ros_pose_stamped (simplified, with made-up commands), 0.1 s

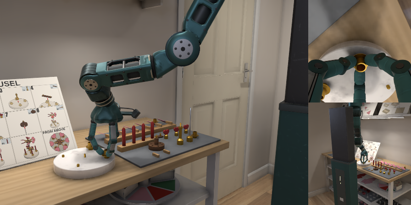R 415 175 855, -2 7 -100, -17 98 7, 16, tips 0 -15 151, 16 9 153, -14 8 153. Base. Camera -190 739 1162, 59 -79 -18, -80 -60 0
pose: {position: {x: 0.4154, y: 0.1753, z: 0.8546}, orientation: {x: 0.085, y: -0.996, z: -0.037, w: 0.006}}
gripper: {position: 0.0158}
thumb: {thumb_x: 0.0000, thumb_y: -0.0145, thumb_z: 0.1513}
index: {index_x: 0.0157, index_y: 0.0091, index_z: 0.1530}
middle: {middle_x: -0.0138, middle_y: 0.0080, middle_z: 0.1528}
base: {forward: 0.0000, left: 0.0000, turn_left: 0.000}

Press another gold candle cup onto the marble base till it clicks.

pose: {position: {x: 0.4146, y: 0.1747, z: 0.8575}, orientation: {x: 0.085, y: -0.996, z: -0.037, w: 0.008}}
gripper: {position: 0.0011}
thumb: {thumb_x: 0.0000, thumb_y: -0.0055, thumb_z: 0.1474}
index: {index_x: 0.0001, index_y: -0.0007, index_z: 0.1443}
middle: {middle_x: 0.0021, middle_y: -0.0010, middle_z: 0.1441}
base: {forward: 0.0001, left: 0.0000, turn_left: 0.000}
